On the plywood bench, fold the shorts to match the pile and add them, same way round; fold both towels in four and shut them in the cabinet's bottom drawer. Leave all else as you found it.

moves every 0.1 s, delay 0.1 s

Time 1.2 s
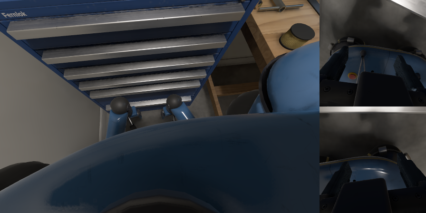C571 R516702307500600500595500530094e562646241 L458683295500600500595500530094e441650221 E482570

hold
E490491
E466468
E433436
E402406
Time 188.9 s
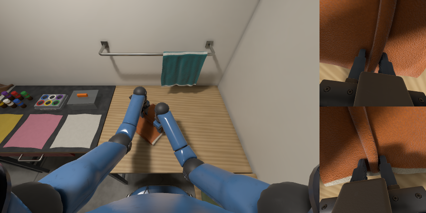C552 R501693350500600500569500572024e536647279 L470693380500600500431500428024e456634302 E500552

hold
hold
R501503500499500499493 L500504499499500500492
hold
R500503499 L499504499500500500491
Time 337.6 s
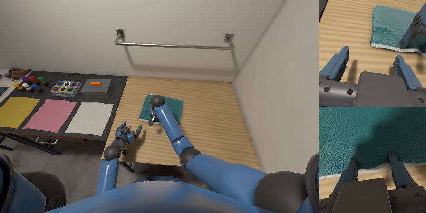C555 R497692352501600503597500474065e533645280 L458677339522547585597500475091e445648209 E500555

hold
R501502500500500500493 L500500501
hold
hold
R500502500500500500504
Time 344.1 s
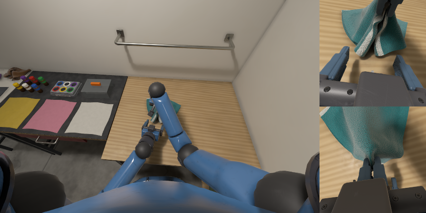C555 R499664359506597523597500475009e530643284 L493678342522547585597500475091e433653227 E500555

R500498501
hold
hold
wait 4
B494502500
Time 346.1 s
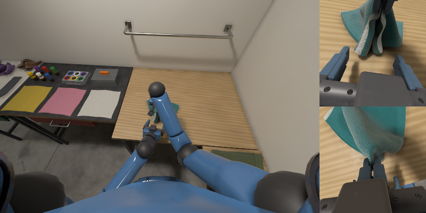C555 R499664360506597523597500475009e530642283 L495678342522547585597500475091e433653228 E500555

hold
hold
hold
hold
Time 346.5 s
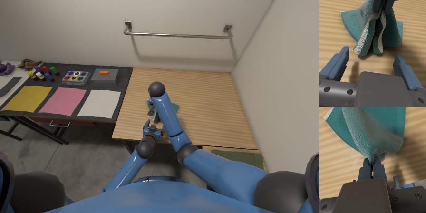C555 R499663360506597524597500475009e530643285 L495678343522547586597500475091e433653229 E500555

hold
hold
hold
L500499501500499500500
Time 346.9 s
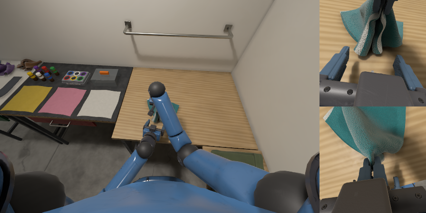C555 R499663360506597523597500475009e530642284 L495678342522547585597500475091e433653228 E500555

L501500504500497500496
L501501507500496500500
L501500509500494500494
L502499511500493500500
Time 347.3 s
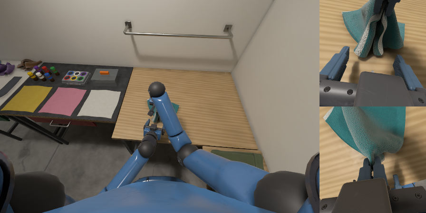C555 R499663360506597523597500475009e530642284 L495678344519547586598500478091e434653231 E500555

L502500511500493500500
L502500511500493500500
L503500511500493500495
L503500512500494500500
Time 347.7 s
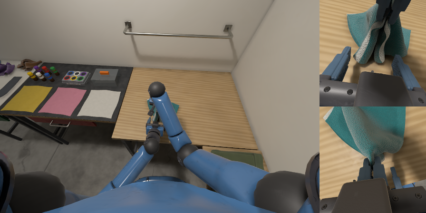C555 R499663360506597523597500475009e530642284 L496678349510547588599500489085e439654237 E500555

L503500512500494500496
L502500511500495501500
L502500511500496501493
L502501510500497500500
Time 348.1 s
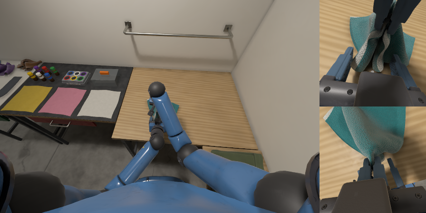C555 R499663360506597523597500475009e530642284 L497678354501547588600500498076e443655242 E500555

L502501509500498500497
L501500507500499500500
L501500505
hold
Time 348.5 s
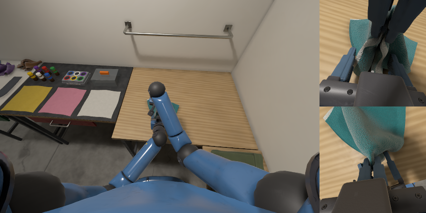C555 R499663360506597523597500475009e530642284 L498679359498547588600500502066e447655246 E500555

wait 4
L500499499
hold
hold
hold
L500500500500500500490
L500500500500500500490
L500500500500499500490
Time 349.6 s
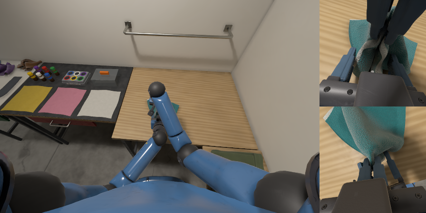C555 R499663360506597523597500475009e530642284 L498679359499547588600500502066e447655246 E500555

hold
hold
L500499499500501500497
hold
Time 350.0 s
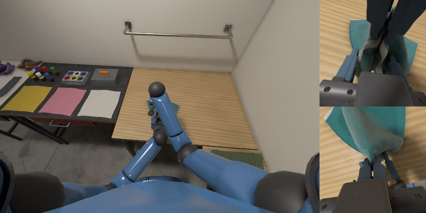C555 R499663360506597523597500475009e530642284 L498679359498547588600500502053e447655247 E500555

L500500500
hold
L500500500500499500490
hold
L501499500500500500497
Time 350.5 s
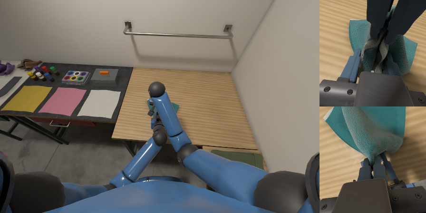C555 R499663360506597523597500475009e530642284 L498679359498547588600500502043e447655247 E500555

hold
hold
L500500499
L500500499500500500490
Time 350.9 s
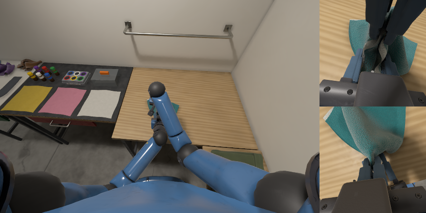C555 R499663360506597523597500475009e530642284 L498679359498547588600500502040e447655247 E500555

hold
hold
hold
L500500500500500500490
L501500500500500500490
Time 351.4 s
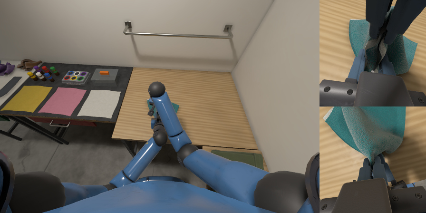C555 R499663360506597523597500475009e530642284 L498679359498547588600500502030e447655247 E500555

L501500500500500500495
hold
hold
hold
L500499500500500500490
